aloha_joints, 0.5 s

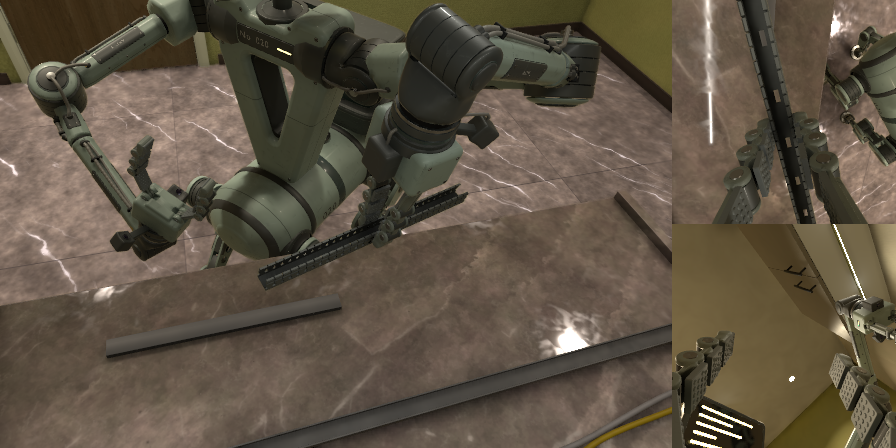R joints 81 10 -114 85 74 93 110, 480 138 97, -7 40 91, -17 90 -41, 91. L joints -14 114 39 86 124 -112 -6, 430 438 137, -1 -17 -99, -39 -91 16, 19. Torso joints 178. Camera 791 601 578, -56 -35 -75, -57 82 5
[-0.236, 1.994, 0.684, 1.507, 2.171, -1.958, -0.106, 0.16, 1.420, 0.169, -1.996, 1.488, 1.298, 1.630, 1.912, 0.78, 0.178]

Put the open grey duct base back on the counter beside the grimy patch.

[-0.030, 2.052, 0.245, 1.361, 2.038, -1.855, -0.726, 0.13, 1.419, 0.169, -1.996, 1.487, 1.298, 1.631, 1.913, 1.00, 0.177]
